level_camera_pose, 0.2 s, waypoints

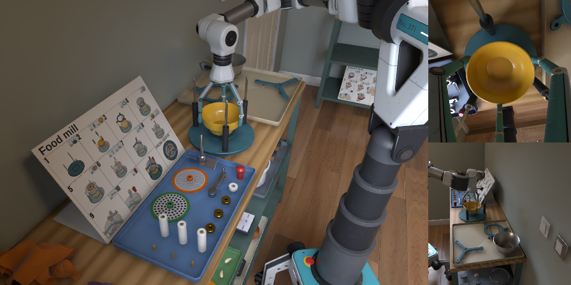R 29 625 976, 0 100 0, 92 0 39, 146, tips 0 -80 200, 69 39 200, -69 40 200. Base. Camera 717, 0 61 79, 100 -1 0
R507656494500600500592500539146t500500500i500500500m500500500 B500500500

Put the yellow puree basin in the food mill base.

R508658494500600500592500539132t500508501i491493502m509494502
